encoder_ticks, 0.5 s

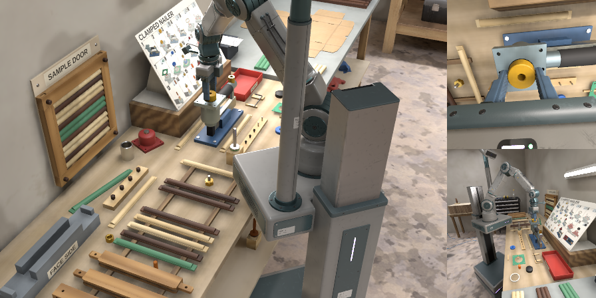R joints -52 32 -36 110 25 46 -45, 493 192 189, 0 0 -100, 74 -67 0, 42. Torso joints 532. Base. Camera -1114 654 1179, 77 -24 -59, -31 -95 -1
1453,2411,1636,3298,2337,2576,1531,42,532,0,0,2048

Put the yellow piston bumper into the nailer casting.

1456,2415,1639,3300,2340,2571,1529,32,532,0,0,2048
